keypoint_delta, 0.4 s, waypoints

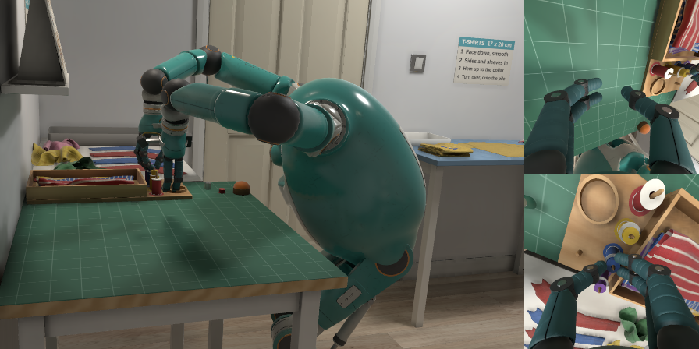R -293 338 1555, 0 100 0, -65 0 -76, 11, tips 0 -15 145, 12 12 146, -12 14 147. L -207 321 1306, -13 92 38, -29 -40 87, 26, tips 0 22 145, 12 -21 146, -12 -21 146. Base. Camera 412, 1 22 98, 100 -6 0

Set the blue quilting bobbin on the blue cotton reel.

R500500500503500503497500496t500497500i500502500m500502500 L500500500499498504501502496t500500500i500500500m500501500 B500500500
